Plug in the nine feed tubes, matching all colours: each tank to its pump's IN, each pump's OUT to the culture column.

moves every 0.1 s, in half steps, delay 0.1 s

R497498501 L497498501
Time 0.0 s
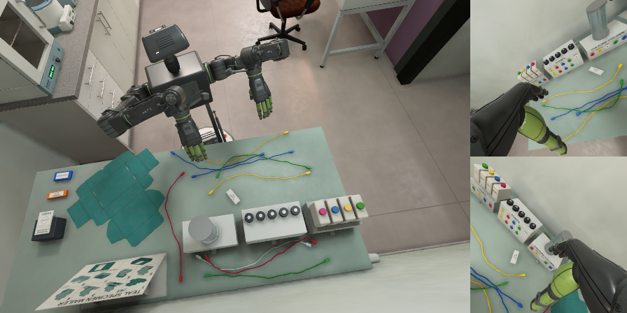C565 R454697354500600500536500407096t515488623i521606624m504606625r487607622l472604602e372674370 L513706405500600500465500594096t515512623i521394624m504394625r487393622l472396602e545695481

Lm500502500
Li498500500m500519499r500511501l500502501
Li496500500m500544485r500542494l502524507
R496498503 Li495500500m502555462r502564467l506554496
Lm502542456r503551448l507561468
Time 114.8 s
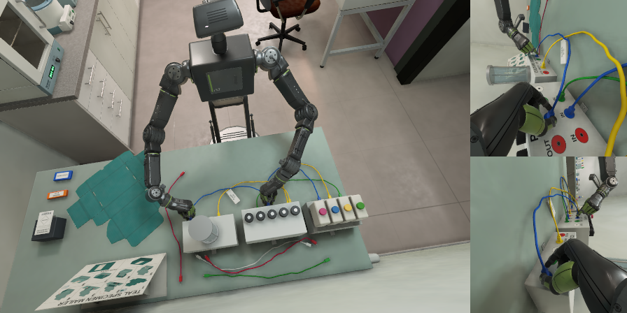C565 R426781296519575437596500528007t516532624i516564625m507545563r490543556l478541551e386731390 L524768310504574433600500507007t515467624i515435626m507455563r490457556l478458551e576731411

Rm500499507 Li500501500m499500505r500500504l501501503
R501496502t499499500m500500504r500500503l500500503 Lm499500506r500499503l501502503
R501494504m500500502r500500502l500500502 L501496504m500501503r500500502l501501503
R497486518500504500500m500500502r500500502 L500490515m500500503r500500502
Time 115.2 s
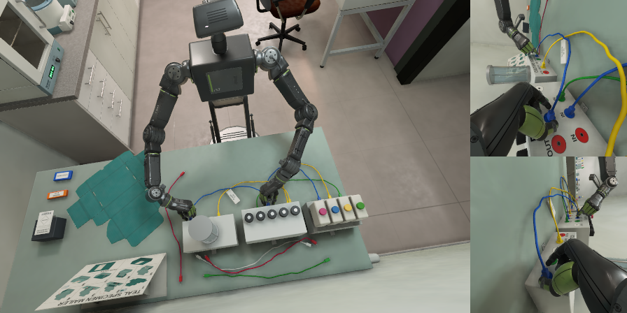C565 R426782296519575437596500528013t516527624i515567625m507543571r490541563l479539557e387731390 L524768310504574433600500507014t515473624i515432625m506456570r490459562l478460556e576731411

R495474534502510501500 L499482527i500501500m500500502l500500502
R489462547504520499500m500500502r500500502l501500501 L498474537r500501501
R483454553509528498500r500499501 L500470544r500501501
R477450552511532499500 L504470547
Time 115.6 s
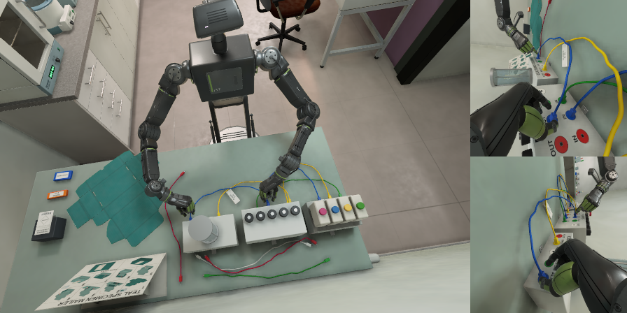C565 R425778300515576437597499522013t515527624i515567625m507543573r490541565l478539558e377731397 L523765313504574433600500507014t515473624i515432625m506457574r490458565l479461559e579731414

R472448548509532496500l500500501 L508470546r500501501
R465448542509534496500 L512470545
R459450536511534497500 L516470546
R454452531511534499500 L520470547
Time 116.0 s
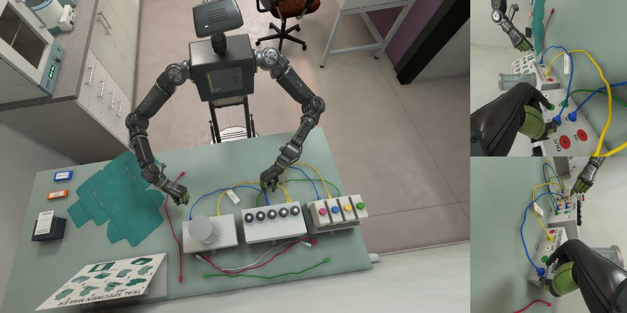C565 R417766312499581441600497495013t515527624i515567625m507543574r490540566l479539560e363725408 L525758324505574433600500507014t515473624i515433625m506457574r490460566l478461559e586729420

R447454525511534499500 L525472546
R441458519511534497500 L528474543
R436462513509534496500 L530476542
R434472507509534498500 L535476539
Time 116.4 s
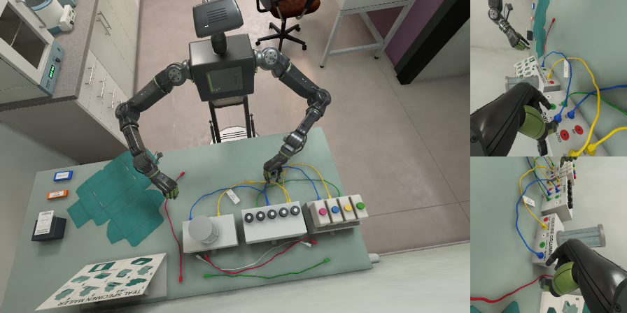C565 R405757318487586450595497469013t515527624i515567625m507543574r490540566l479539560e355715415 L530752334504574433600500507014t515473624i515433625m506457574r490460566l479461559e594726428

R431486502511534499500 L537476537
R435506496511534499500 L538480534
R446524493509532498500 L539482532
R464538494506522500500 L534484526
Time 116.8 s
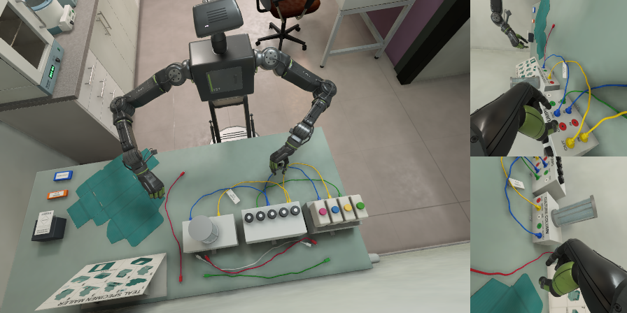C565 R390754319477589461584498445013t515527624i515567625m507543574r490540566l479539560e352710419 L538748342504574433600500507014t515473624i515433625m506457574r490460566l479461559e600721437

R483540495504512501500e507510491 L530488521
R494526498502506501500 L519494514
hold
hold
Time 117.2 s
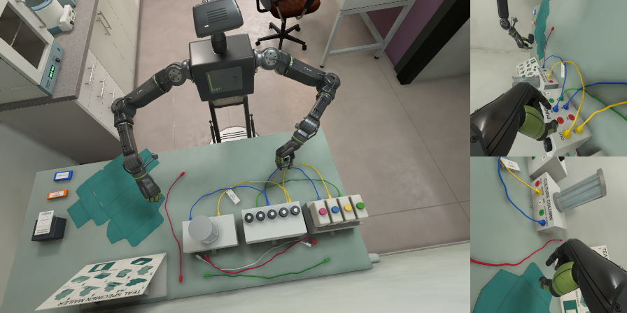C565 R384762317473591468577500436013t515527624i515567625m507543574r490540566l479539560e352712418 L544745347504574433600500507014t515473624i515433625m506457574r490460566l479461559e604717443

hold
R499498502
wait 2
L502496501
hold
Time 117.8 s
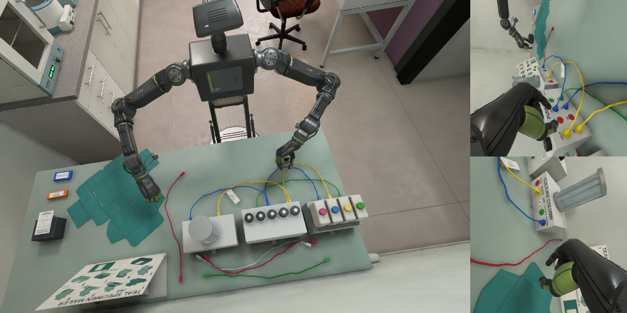C565 R384762317473591468577500436013t515527624i515567625m507543574r490540566l479539560e352712418 L544745347504574433600500507014t515473624i515433625m506457574r490460566l479461559e604717443

hold
hold
B499501500
B491506500
B480515500
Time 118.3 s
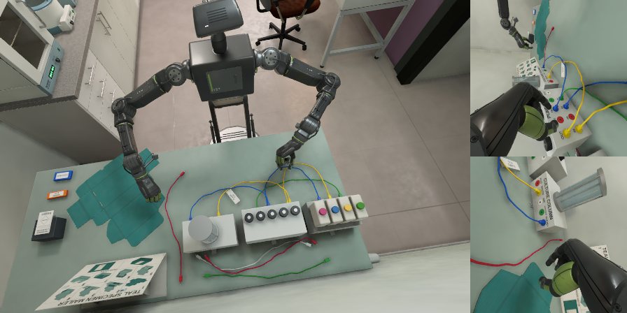C565 R384762318473591468577500436013t515527624i515567625m507543574r490540566l479539560e353712418 L544745346504574433600500507014t515473624i515433625m506457574r490460566l479461559e604717443

B468523500
B459529501
B453532501
B452533500
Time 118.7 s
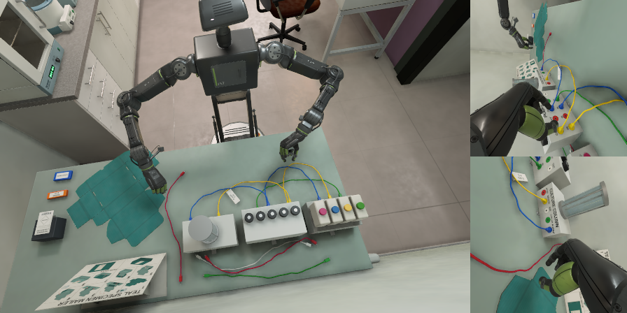C565 R390763328473591468577500436013t515527624i515567625m507543574r490540566l479539560e359711433 L550745357505574433600500507014t515473624i515433625m506457574r490460566l479461559e612716458

B454532500
B459529500
B467523500
B478516500
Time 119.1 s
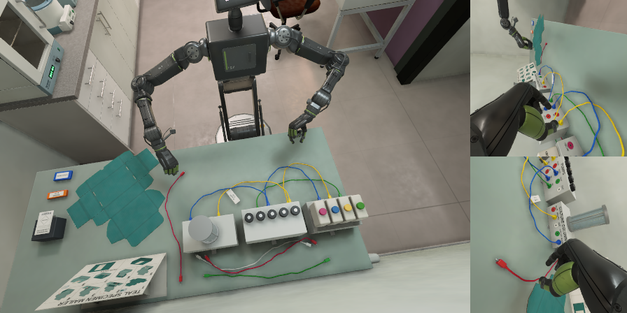C565 R403762354473591467577500436013t515527624i515567625m507543574r490540566l479539560e371712454 L563745383505574433600500507014t515473624i515433625m506457574r490460566l479461559e622717478

B489508500
hold
hold
L497500497
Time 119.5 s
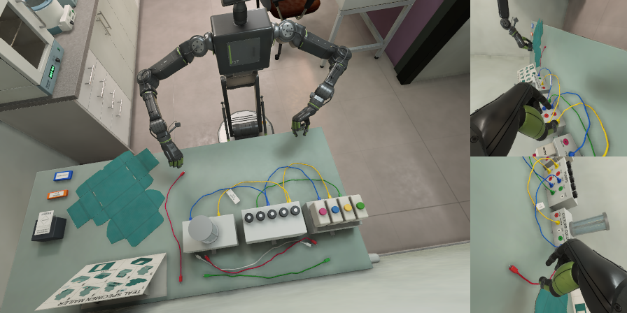C565 R407761361473590467577500436013t515527624i515567625m507543574r490540566l479539560e375712461 L567745390504574432600501507014t515473624i515433625m506457574r490460566l479461559e626717485

hold
hold
hold
hold
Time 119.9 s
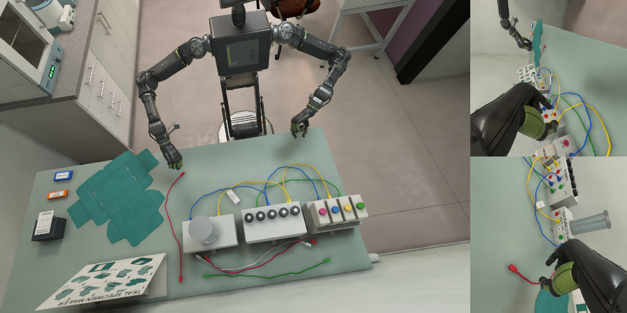C565 R406762360473591468577500436013t515527624i515567625m507543574r490540566l479539560e375712461 L566745389505574433600500507014t515473624i515433625m506457574r490460566l479461559e626716485

hold
hold
R501528502
R502558507
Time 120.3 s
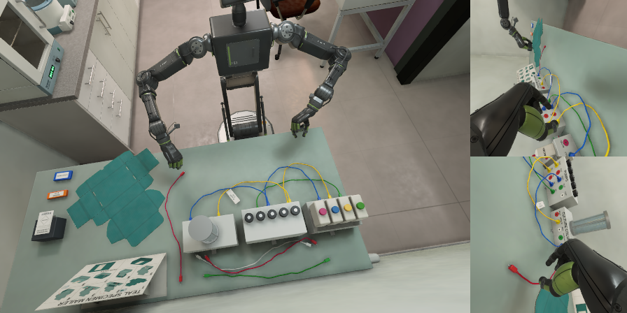C565 R406762360473591468577500436013t515527624i515567625m507543574r490540566l479539560e375712461 L567745389505574433600500507014t515473624i515433625m506457574r490460566l479461559e626717485

R504578507
R504586507
R504582507
R501568504
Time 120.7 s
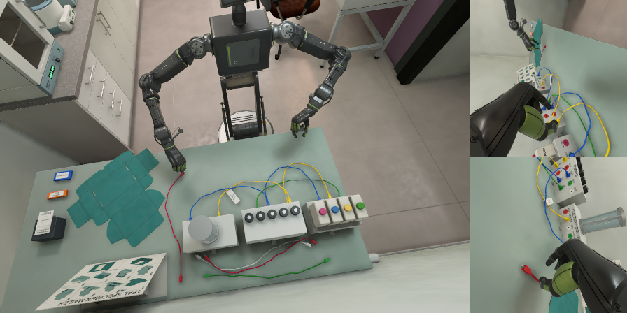C565 R407779361473591468577500436013t515527624i515567625m507543574r490540566l479539560e377718460 L567745389505574433600500507014t515473624i515433625m506457574r490460566l479461559e626717485

R501550504
R501536504
R501516502
R501504502
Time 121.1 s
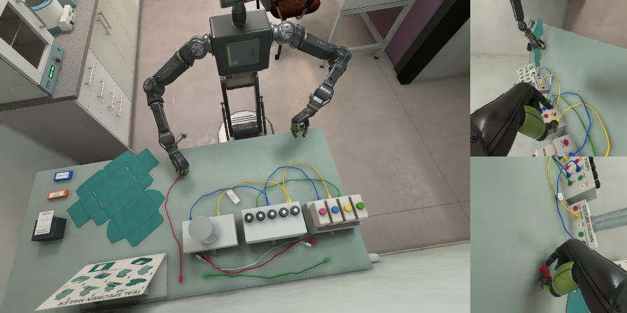C565 R407791362473591468577500436013t515527624i515567625m507543574r490540566l479539560e380724460 L567745389505574433600500507014t515473624i515433625m506457574r490460566l479461559e626717485

hold
hold
R499500502t501505500i501495500
hold
hold
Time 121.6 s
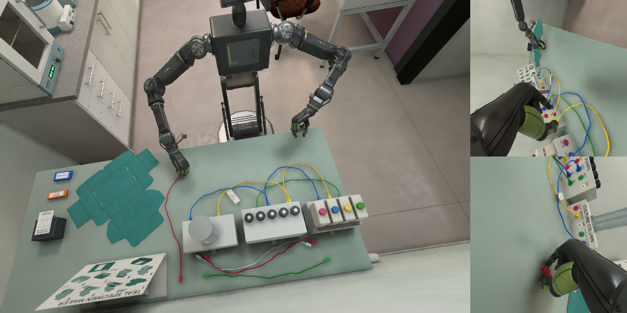C565 R407792361473591467577500436013t514527624i515566625m507543574r490540566l479539560e380724460 L567745389505574433600500507014t515473624i515433625m506457574r490460566l479461559e626717485

R499500504t500504500i501494500
Rt500504500
Ri501494500
Rt500504500i501493499
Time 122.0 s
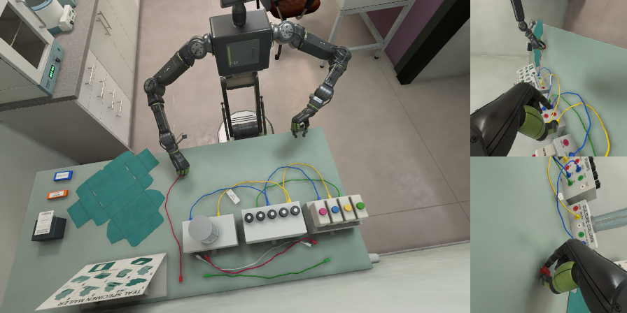C565 R408791361473591467577500436004t515533624i515562626m507543574r490540566l479539560e380724460 L567745389505574433600500507014t515473624i515433625m506457574r490460566l479461559e626717485

Rt500504500i501492499
Rt500503499i501494498
Rt501508497i502490496m500501498r500501498l500500498
Rt501514495i502485494m500500497r500500497
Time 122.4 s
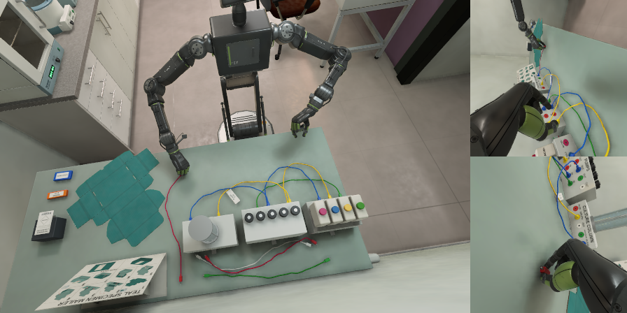C565 R408791361473591467577499436002t515535625i516559626m507543574r490540566l479539560e380724460 L567745389505574433600500507014t515473624i515433625m506457574r490460566l479461559e626717485

Rm500500497r500500497l501500497e507518506
R499498502m500500497r500500497e513532512
Rt502514495m500500497r500500497l501501498e517540513
Rm500500497r500500497l501500498e521544514
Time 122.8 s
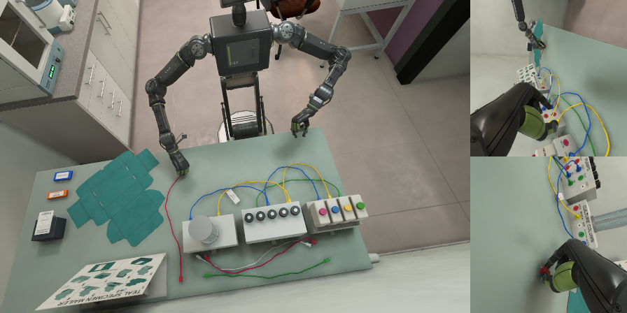C565 R408791361473591468577500436001t515535624i516558625m507543571r490540563l479539557e381727461 L567745389505574433600500507014t515473624i515433625m506457574r490460566l479461559e626717485

Rt501510497i501491497m500500497r500500497l500500498e527548514
R498498499t501511497i502489497m500500497l500500498e532548511
Rt501509497i502490497m500500497r500501497l500500498e537548510
R499496502498500501500t501508497i501491497m500500497l500501498e539548509
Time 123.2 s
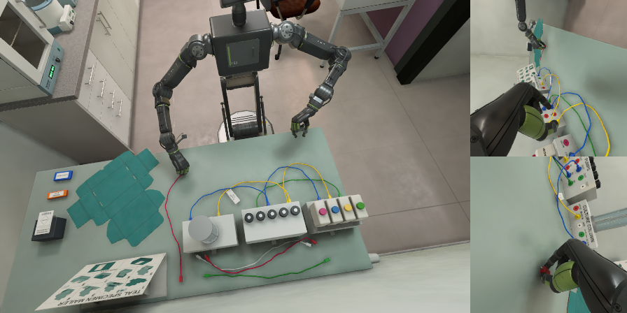C565 R408792361473591468577500436001t515535624i516558626m507544567r490540559l479540554e387737464 L567745389505574433600500507014t515473624i515433625m506457574r490460566l479461559e626717485

R499496502t501510497i501490497l500501498e544548506
Rt501509497i501492497m500501498r500501499e549546501
R498496501t501507498i501494498r499502499l500501499e553542496
Rm500501500r499502500l500501500e555538495
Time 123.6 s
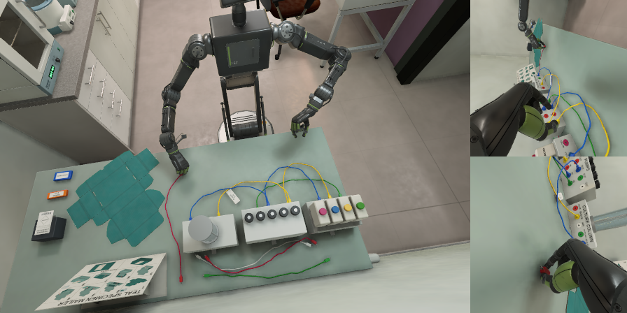C565 R408792361473591467577499436001t515535624i516558626m507544564r490541557l478541552e396748466 L567745389505574433600500507014t515473624i515433625m506457574r490460566l479461559e626717485

R499498502m500500501e543528493
Rr500500501
hold
hold
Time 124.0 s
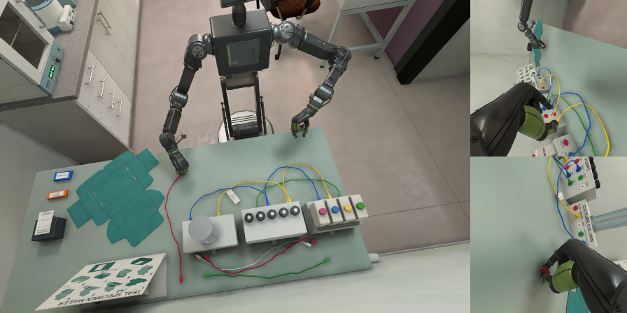C565 R408792362473591467577500436002t515535624i516558626m507545564r490543557l478542552e405754465 L567745389504574433600500507014t515473624i515433625m506457574r490460566l479461559e626717485

hold
R501468502500502500500
R501434504t502510497i502490497
R497412518500500500500t502512496i502488496r500500499
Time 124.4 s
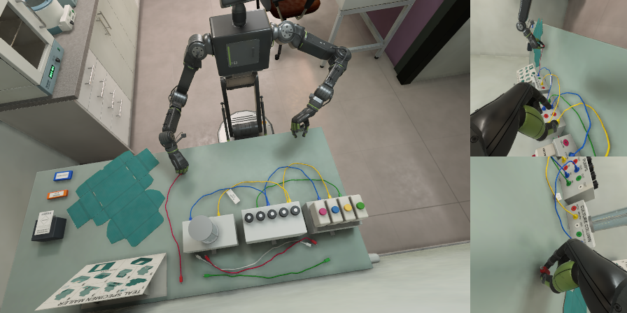C565 R408787362473591467576500436002t515535624i516558626m507545564r490542557l478542552e404753465 L567745389505574433600500507014t515473624i515433625m506457574r490460566l479461559e626717485

R495404532500498500500m500500499r500501499
R495400540t502513496i502487496l500500499e471482508
R493398542500498500500t502516495i502484494e472480503
R493398542t502519493i503482492r500500499
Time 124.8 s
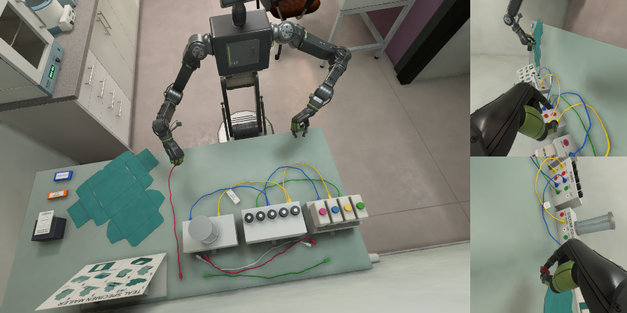C565 R406766368473590467577500436001t515535624i516558626m507545563r490543557l478542551e398749467 L567745389505574433600500507014t515473624i515433625m506457574r490460566l479461559e626717485

R493398542502498501500t503521492i504479491
R494400542t503523490i504477490
R499400541t504526489i505475489
R519410543500502500500i504475488
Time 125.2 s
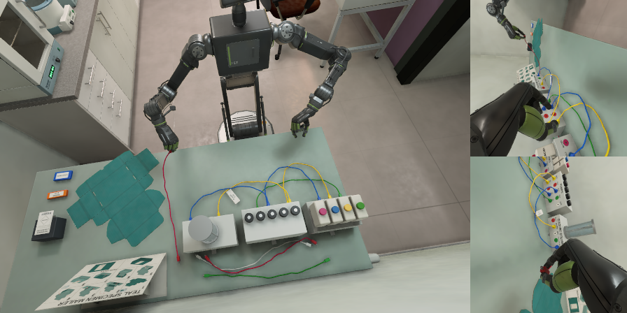C565 R405744377473590467578500437000t515536624i517558626m507545563r490543556l478542551e390743467 L567745389505574433600500507014t515473624i515433625m506457574r490460566l479461559e626717485

R546428544500506500500i504474488e495482480
R574468533500512500500e512502478
R594508520501516498500e527518478
R600530513501516498500t503522491i504478490m499501499e537528479
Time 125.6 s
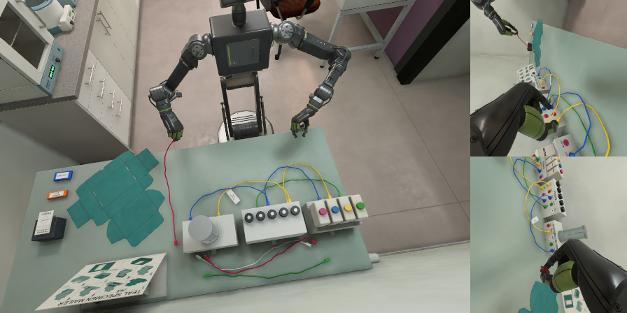C565 R417733385471590469574500432000t515536624i516558626m507545563r490543556l478542551e389739463 L567745389505574433600500507014t515473624i515433625m506457574r490460566l479461559e626717485

R601536511500516500500t503519493i504480492e546530477
R601540511500516500500t503517494i503482493e553532475
R599540509499516498500t503519493i501480492e559532475
R597540508501516498500t504517494i499482493e565534475
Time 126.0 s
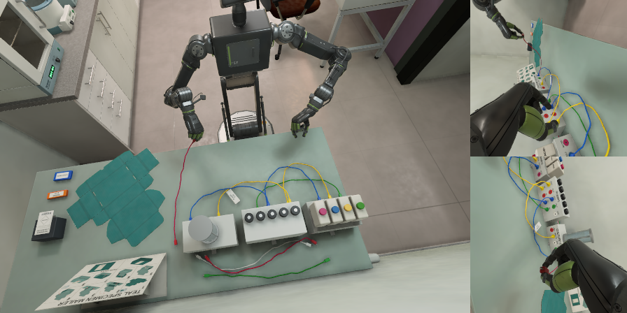C565 R439741387467591473565500424001t515536624i519558626m506545562r490543556l478542551e398746458 L567745389505574433600500507014t515473624i515433625m506457574r490460566l479461559e626717485

R597538508500518500500t504519493i500480492
R598542507498518499500t505517494i498482492
R597544502499518498500t505519493i501480492
R596546500501518498500t504517494i503483493
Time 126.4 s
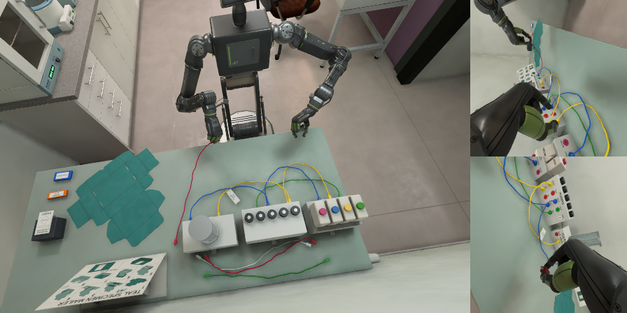C565 R461751388464591477554500416001t516536624i516558626m506545562r490543556l478542551e414753453 L567745389505574433600500507014t515473624i515433625m506457574r490460566l479461559e626717485

R594546497500518500500t502515495i502486495
R594548497500518500500t502512496i502489496
R593548495498518499500t502513495i502487495
R593548493498518499500t502516494i503484494
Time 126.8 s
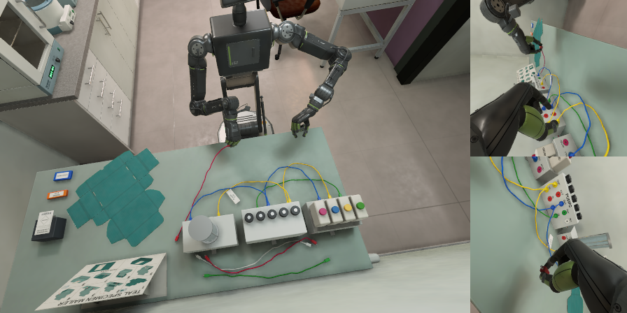C565 R483762388461591483541501409001t517536624i516558626m506545562r490543556l478542551e433758450 L567745389505574433600500507014t515473624i515433625m506457574r490460566l479461559e626717485

R591548492500518500500t502518493i503482493
R591550494501518498500t502521492i504479491
R593550495499518498500t502523491i504477490e578486489
R595548495498518499500t503525489i505474488e567468469
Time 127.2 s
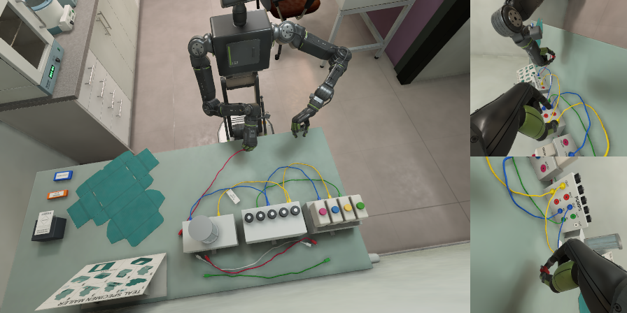C565 R501772386459591488530501404001t517536624i516558626m506545562r490543556l478542551e452758450 L567745389505574433600500507014t515473624i515433625m506457574r490460566l479461559e626717485

R591548492500518500500e565456460
R581548493501516498500e564452464
R568546496501514498500e556454470
R540546499e536468481
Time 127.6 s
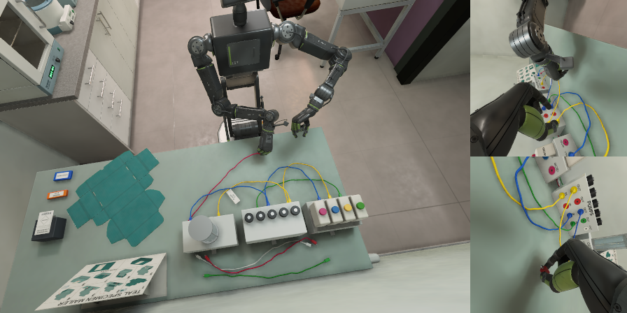C565 R522783385458590493516500401000t517536624i516558626m506545562r490543556l478542551e467750443 L567745389504574433600500507014t515473624i515433625m506457574r490460566l479461559e626717485

R514544502501504498500e513486491
R499526502e504496495
Rt502521491i504477490e501498498
R496504501t503523490i505476489
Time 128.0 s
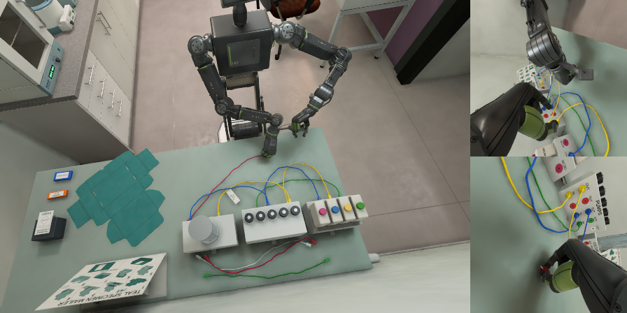C565 R528791385458591495512500401000t516536624i516558626m506545562r490543556l478542551e472745440 L567745389504574433600500507014t515473624i515433625m506457574r490460566l479461559e626717485

Rt503525489i505474488
hold
R495500505500498500500
R488480520497492495500e464506488
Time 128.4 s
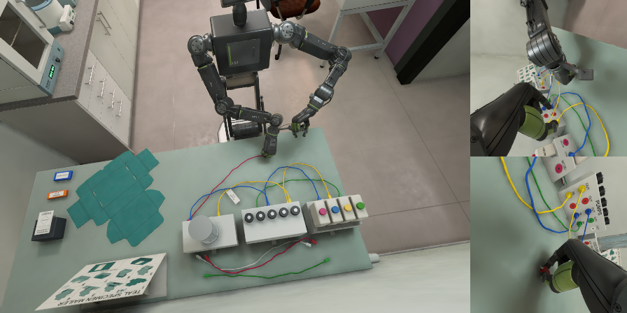C565 R528791384458591495512500401000t516536624i516558625m506545562r490543556l478542551e472745440 L567745389504574433600500507014t515473624i515433625m506457574r490460566l479461559e626717485

R482456536496484491500e435502473
R476438547495478488500t502522491i504477490e425496471
R473430553493476488500t502525489i505475488e429498480
R472428555493476490500e437502489
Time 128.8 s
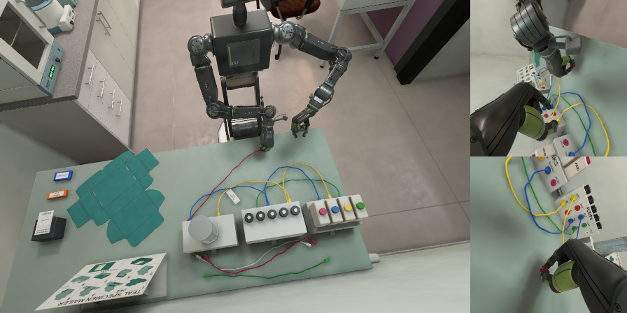C565 R525783390464593487523496403000t516536624i516558626m506545562r490543556l478542551e460745435 L567745389504574433600500507014t515473624i515433625m506457574r490460566l479461559e626717485

R475430553494476490500i504474488e444502493
R474428547495476488500e448496492
R474424541496476486500
R476420535497476487500
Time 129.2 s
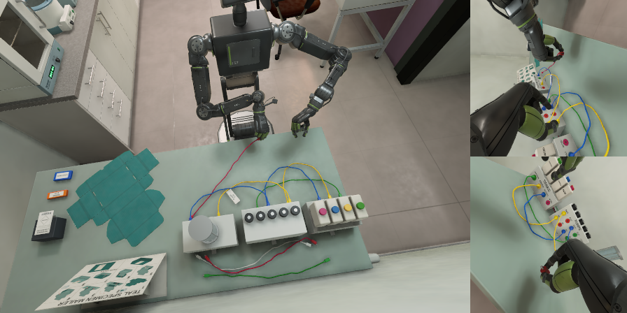C565 R521769401476594477539488409000t515536624i516558626m506545562r490543556l478542551e447745433 L567745389504574433600500507014t515473624i515433625m506457574r490460566l479461559e626717485

R477418529499476487500
R478418525500476485500
R478418521502476486500
R479418517501478488500t503522491i504477490e472472480
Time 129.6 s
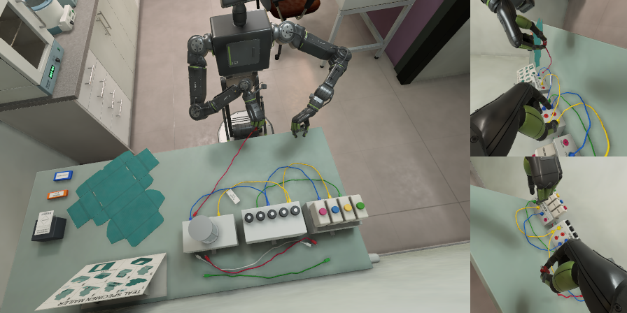C565 R517751407491596473554481418000t515536624i516558626m506545562r490543556l478542551e438743431 L567745389504574433600500507014t515473624i515433625m506457574r490460566l479461559e626717485

R482418514501478488500t503519493i504480492
R485416510503476488500t503516494i503482493
R488416507505476489500t502510497i499488496
R491416502507478491500i498487495
